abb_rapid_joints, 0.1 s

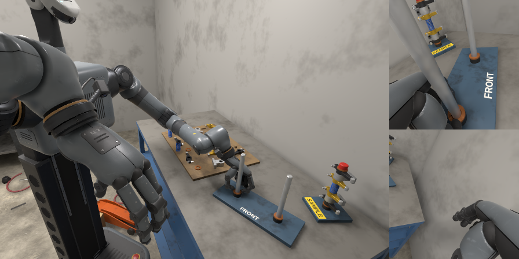R joints 58 88 -32 105 -98 79 -146, 547 -258 331, 0 0 -100, 100 0 0, 96, tips 17 -13 122, 29 106 123, 6 107 125, -18 107 121. L joints 23 38 -32 100 24 -68 69, 635 194 27, 4 -32 -95, -93 -36 8, 12, tips 18 -26 108, 26 -65 109, 6 -44 68, -13 -42 60. Torso joints 688. Base. Camera 743 -440 586, -38 81 -44, 90 44 3
T_ROB_R: MoveAbsJ [58.0,87.8,-31.9,105.5,-98.0,79.1,-146.3], vmax, fine, tool0;
T_ROB_R: g_MoveTo 96.0;
T_ROB_R: Set_thumb [16.8,-12.7,121.9];
T_ROB_R: Set_index [29.1,106.0,123.5];
T_ROB_R: Set_middle [5.6,107.0,124.6];
T_ROB_R: Set_ring [-18.0,106.8,121.1];
T_ROB_L: MoveAbsJ [23.2,38.4,-31.6,100.0,24.0,-67.7,68.9], vmax, fine, tool0;
T_ROB_L: g_MoveTo 12.5;
T_ROB_L: Set_thumb [17.7,-25.7,107.8];
T_ROB_L: Set_index [25.6,-65.0,108.9];
T_ROB_L: Set_middle [5.6,-44.3,68.2];
T_ROB_L: Set_ring [-13.4,-41.6,60.5];
Set_torso [688.0];
Set_base [0.0,0.0,0.0];

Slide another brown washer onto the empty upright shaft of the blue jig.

T_ROB_L: MoveAbsJ [23.1,38.3,-31.7,100.0,23.9,-67.6,68.9], vmax, fine, tool0;
T_ROB_L: g_MoveTo 15.6;
T_ROB_L: Set_thumb [17.7,-23.1,107.8];
T_ROB_L: Set_index [25.6,-66.3,108.8];
T_ROB_L: Set_middle [5.6,-44.3,68.4];
T_ROB_L: Set_ring [-13.5,-41.7,59.9];
